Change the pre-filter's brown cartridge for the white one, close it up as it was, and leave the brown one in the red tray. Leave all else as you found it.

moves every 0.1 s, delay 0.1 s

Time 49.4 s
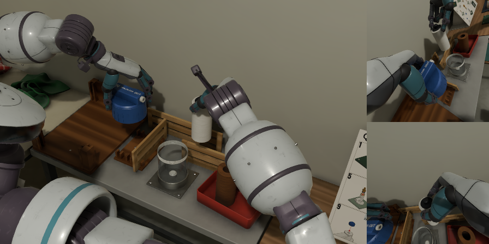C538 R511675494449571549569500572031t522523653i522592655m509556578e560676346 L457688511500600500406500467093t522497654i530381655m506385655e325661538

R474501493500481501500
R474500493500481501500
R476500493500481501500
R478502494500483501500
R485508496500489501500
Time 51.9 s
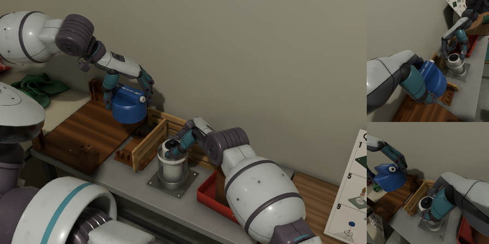C538 R492709488432570521530500595031t521523653i522592655m509556578e559685343 L457688511500600500406500467093t522497654i530381655m506385655e325661538

hold
R500500500500499500500t501510499i501491499
Rt499500500i500499500
Rt500499500i500501500
Lt501462497
R500500500500501500500i500501500
R500498500t500499500 L502500499
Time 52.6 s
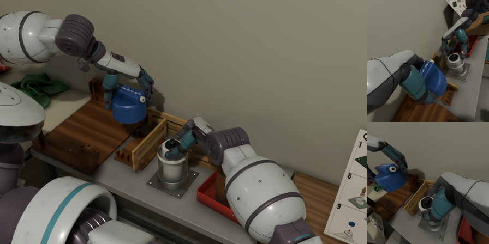C538 R492709488432570521529500596034t521521653i522594655m509556578e559685343 L457688511500600500406500467093t522497654i530381655m506385655e325661538

R500490499t500495500i500504500m500500501 L509500493
R501482498t501491500i500509500m500499506 L519500486500499500500
R509480493500502500500t501491500i500510500m500500507 L531499478500498500500
R519483487500505500500t500495500m500500507 L540500472500498500500e548487503
R530490479500508500500m500500507 L544500468501498500500e553484499
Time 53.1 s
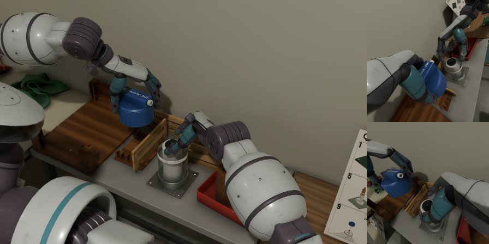C538 R493702487433571522531500595045t522513653i521602655m509555584e559686341 L465688506500600499406500465093t521497654i530381655m506385655e335659539

R537496474500509500500m500499506e481551473 L543500468501497499500e553486497
R540499472500510500500m500499505e477549472 L539503470e550491495
R540498472500511500500 L534505475500498499500e542493495
R540499472499511500500 L521517485
R540499472499510499500 L509525494
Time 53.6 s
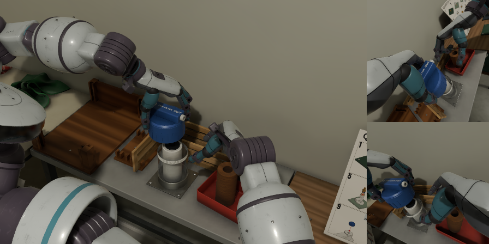C538 R513699473437570534548500588048t521511653i521605655m509555592e548712328 L487690490500600500408500461093t521497654i530381655m506385655e362653537

R540499473499510499500 L501526499
R540499473499510499500 L499522500
R538499473500510500500e481518486 L499512500
R535499475500509500500
R528499481499507499500
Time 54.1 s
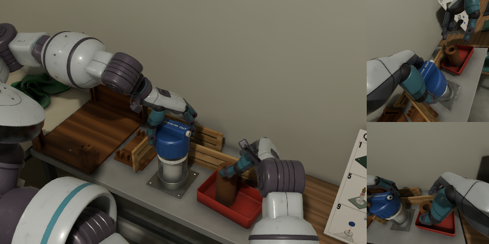C538 R535699459445570546564500577048t521511653i521605655m509555593e536728319 L489701488500600500408500461093t521497654i530381655m506385655e365659538

R519499488499505499500
R510500494
L500500500
hold
Lt503462497
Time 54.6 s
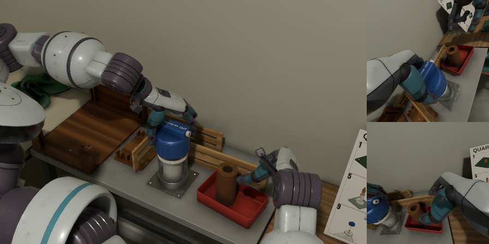C538 R544699452449571549570500572048t521511653i521605655m509555593e533731316 L489701488500600500408500461093t521497654i530381655m506385655e365659538

hold
L500502500
L500504499500501500500
L500506499
L500507500
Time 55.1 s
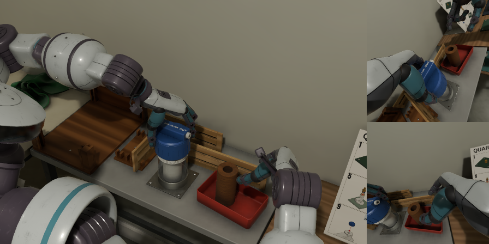C538 R544699452449571549570500572048t521511653i521605655m509555593e533731316 L489702488500600500408500462093t521497654i530381655m506385655e365660538

L500506500e500501500
L500505500e499499500
L500503500
L500502500
hold
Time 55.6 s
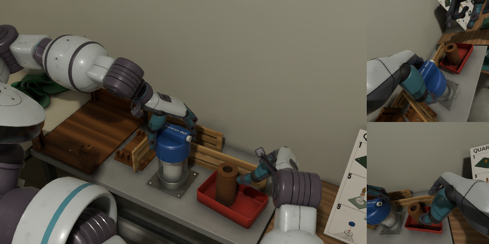C538 R544698452449571549570500572048t521511653i521605655m509555593e533731317 L489705488500600500408500462093t521496654i530380655m505385655e366660539

hold
L500502500500507499500
L499502500500515499500
L499502501500524499500
L499502501500532500500
L499502501500536500500
